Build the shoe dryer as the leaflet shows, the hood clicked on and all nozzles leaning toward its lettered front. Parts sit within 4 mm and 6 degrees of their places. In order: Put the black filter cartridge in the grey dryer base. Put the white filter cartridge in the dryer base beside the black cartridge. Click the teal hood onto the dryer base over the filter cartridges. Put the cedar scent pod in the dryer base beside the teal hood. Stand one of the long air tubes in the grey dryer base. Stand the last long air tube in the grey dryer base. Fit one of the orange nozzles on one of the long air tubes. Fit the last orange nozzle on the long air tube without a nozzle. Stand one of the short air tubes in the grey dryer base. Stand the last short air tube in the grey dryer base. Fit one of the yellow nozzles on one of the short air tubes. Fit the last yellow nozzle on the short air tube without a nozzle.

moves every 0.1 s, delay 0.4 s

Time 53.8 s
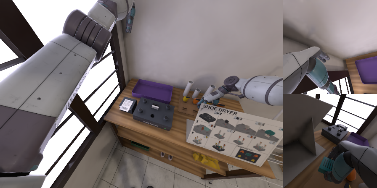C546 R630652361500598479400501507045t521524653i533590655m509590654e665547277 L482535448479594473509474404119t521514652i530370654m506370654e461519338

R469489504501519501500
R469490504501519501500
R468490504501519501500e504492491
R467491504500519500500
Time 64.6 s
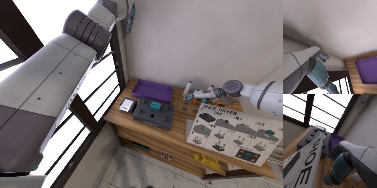C545 R600637357487599495415492552068t521514653i533602654m509602654e673541255 L482536448479594473509474404119t521514652i530370654m506370654e460520339

R531505495501481498500
R530506494501482498500
R530506494501482498500e497499511
R529505494501481497500
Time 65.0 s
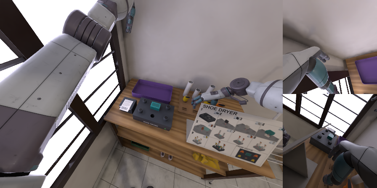C545 R614639355490599495404492526068t521514653i533602654m509602654e673542256 L482536448479594473509474404119t521514652i530370654m506370654e460520338

R528505495501481497500
R528505495501481497500
R527505495501481497500
R526506494501481497500
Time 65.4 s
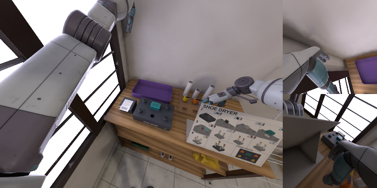C545 R628641352493600496400493498068t521514653i533602654m509602654e672542259 L482536448479594473509474404119t521514652i530370654m506370654e460520338

R525506494501481498500
R524505495501481498500
R522505496501481497500e496499510
R523506495501483497500e496497510
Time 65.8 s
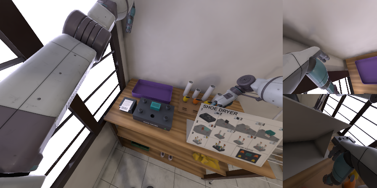C546 R640643350496600497405496470068t521514653i533602654m509602654e671543263 L482535448479594473509474404119t521514652i530370654m506370654e460520338

R527507494501487497500
R528509494500492498500
R523512493
R516509497
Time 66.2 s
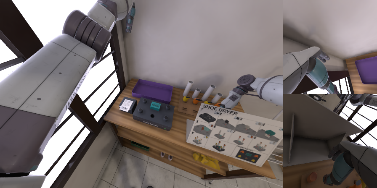C546 R650645348498600500417498445068t521514653i533602654m509602654e669544267 L482536448479594473509474404119t521514652i530370654m506370654e460520338

R508504499
hold
R500500499
hold
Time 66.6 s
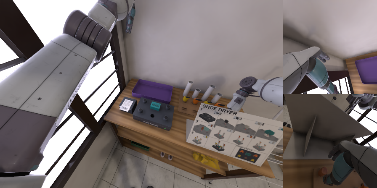C545 R661650346499600500422499437068t521514653i533602654m509602654e668545270 L482536448479594473509474404119t521514652i530370654m506370654e460520339

hold
hold
R500510503t500503500i500497500m500497500
R500519504t500505500i500495500m500494500
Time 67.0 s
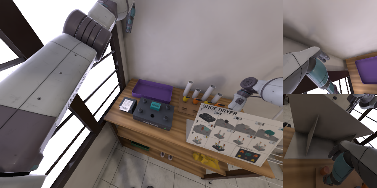C546 R662650346500600500422500437068t521514653i533602654m509602654e668545270 L482536448479594473509474404119t521514652i530370654m506370654e461520338

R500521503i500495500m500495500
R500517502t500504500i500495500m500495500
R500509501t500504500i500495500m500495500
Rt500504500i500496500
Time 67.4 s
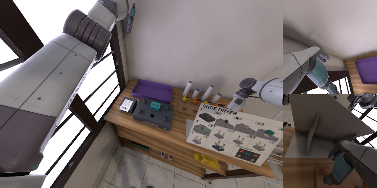C545 R662653346500600500422500437065t521515653i533600654m509601654e668546271 L482536448479594473509474404119t521514652i530370654m506370654e461520339

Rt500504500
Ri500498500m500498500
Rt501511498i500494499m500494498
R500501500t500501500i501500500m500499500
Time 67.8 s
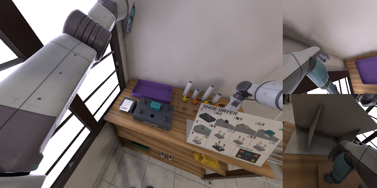C546 R662659347500600499422500437053t521520653i533594654m509594654e666549274 L481536448479594473509474404119t521514652i530370654m506370654e460520338

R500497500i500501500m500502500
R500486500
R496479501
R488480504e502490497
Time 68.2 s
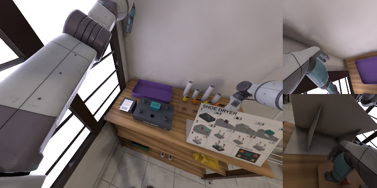C545 R662659347500600500422500437041t522528653i533589654m509589653e666549274 L482536448479594473509474404119t521514652i530370654m506370654e461520339

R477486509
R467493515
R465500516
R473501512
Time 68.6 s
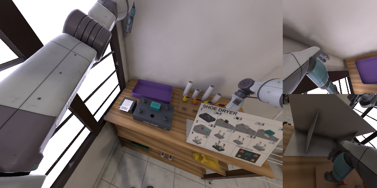C546 R661653347500600500422500437047t521524653i533592654m509592654e667547272 L481536448479594473509474404119t521514652i530370654m506370654e460519339

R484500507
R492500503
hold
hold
